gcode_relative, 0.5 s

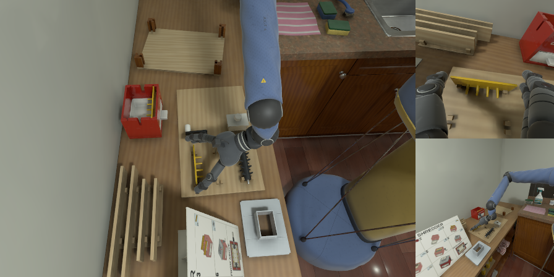R 784 -102 66, 76 -2 -65, 3 -100 7, 152, tips 0 -92 176, 15 90 178, -15 91 178. Base. Camera 802 262 843, -8 -50 -86, -99 12 2

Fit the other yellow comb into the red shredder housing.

G91 G1 X1.7 Y-0.2 Z-2.7 A0.0 B0.0 C0.0 S147.9
M100 (thumb) 0.0 9.2 0.1
M100 (index) 0.0 -7.9 -0.1
M100 (middle) 0.0 -7.4 -0.3
